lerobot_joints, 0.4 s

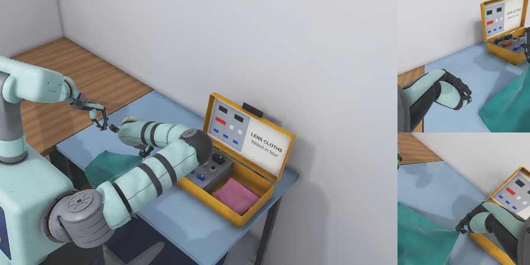R joints 105 37 -98 109 77 -70 130, 473 31 908, -12 20 -97, 99 3 -11, 0, tips 10 47 102, 17 38 104, 2 42 105. L joints 64 88 -73 118 88 -33 66, 473 240 903, -14 -49 -86, -99 7 12, 0, tips 12 -34 103, 19 -45 105, 3 -44 105. Torso joints 225. Base. Camera -219 -754 1910, 60 47 -65, 65 -75 6
{"right_j1.pos": 105.0, "right_j2.pos": 36.6, "right_j3.pos": -98.1, "right_j4.pos": 108.9, "right_j5.pos": 77.4, "right_j6.pos": -70.5, "right_j7.pos": 130.5, "right_grip.pos": 0, "right_thumb_x.pos": 9.7, "right_thumb_y.pos": 47.3, "right_thumb_z.pos": 101.7, "right_index_x.pos": 16.8, "right_index_y.pos": 37.7, "right_index_z.pos": 103.5, "right_middle_x.pos": 1.5, "right_middle_y.pos": 42.3, "right_middle_z.pos": 105.0, "left_j1.pos": 64.0, "left_j2.pos": 88.2, "left_j3.pos": -72.8, "left_j4.pos": 118.1, "left_j5.pos": 87.8, "left_j6.pos": -33.0, "left_j7.pos": 66.5, "left_grip.pos": 0, "left_thumb_x.pos": 11.7, "left_thumb_y.pos": -33.6, "left_thumb_z.pos": 103.1, "left_index_x.pos": 19.0, "left_index_y.pos": -44.8, "left_index_z.pos": 105.3, "left_middle_x.pos": 2.9, "left_middle_y.pos": -44.5, "left_middle_z.pos": 105.2, "t1.pos": 225.2, "forward.pos": 0.0, "left.pos": 0.0, "turn_left.pos": 0.0}

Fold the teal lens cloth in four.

{"right_j1.pos": 105.0, "right_j2.pos": 36.6, "right_j3.pos": -98.1, "right_j4.pos": 108.9, "right_j5.pos": 77.4, "right_j6.pos": -70.5, "right_j7.pos": 130.4, "right_grip.pos": 0, "right_thumb_x.pos": 15.5, "right_thumb_y.pos": 62.6, "right_thumb_z.pos": 94.0, "right_index_x.pos": 16.6, "right_index_y.pos": 28.2, "right_index_z.pos": 99.4, "right_middle_x.pos": 4.1, "right_middle_y.pos": 35.3, "right_middle_z.pos": 101.7, "left_j1.pos": 66.4, "left_j2.pos": 85.6, "left_j3.pos": -73.7, "left_j4.pos": 116.0, "left_j5.pos": 91.9, "left_j6.pos": -39.0, "left_j7.pos": 65.6, "left_grip.pos": 24, "left_thumb_x.pos": 12.6, "left_thumb_y.pos": -23.7, "left_thumb_z.pos": 104.9, "left_index_x.pos": 17.4, "left_index_y.pos": -55.0, "left_index_z.pos": 105.5, "left_middle_x.pos": 3.9, "left_middle_y.pos": -55.5, "left_middle_z.pos": 105.2, "t1.pos": 225.2, "forward.pos": 0.0, "left.pos": 0.1, "turn_left.pos": 0.0}
